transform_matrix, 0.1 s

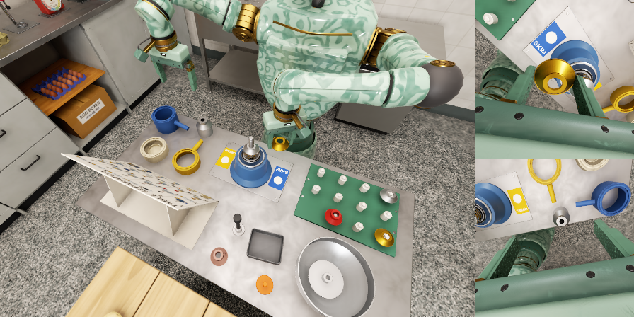R 440 -332 324, -1 1 -100, 0 -100 -1, 110. L 463 34 220, 0 0 -100, 59 -81 -1, 56. Base. Camera 900 115 758, -50 -27 -82, -42 90 -4
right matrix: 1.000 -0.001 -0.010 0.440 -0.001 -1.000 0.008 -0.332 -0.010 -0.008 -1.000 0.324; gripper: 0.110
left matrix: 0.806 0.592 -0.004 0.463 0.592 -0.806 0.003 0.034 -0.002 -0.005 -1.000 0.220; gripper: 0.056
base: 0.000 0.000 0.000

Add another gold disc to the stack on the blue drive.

right matrix: 1.000 -0.001 -0.010 0.440 -0.001 -1.000 0.009 -0.332 -0.010 -0.009 -1.000 0.324
left matrix: 0.806 0.592 0.003 0.464 0.592 -0.806 -0.003 -0.017 0.000 0.004 -1.000 0.225; gripper: 0.047
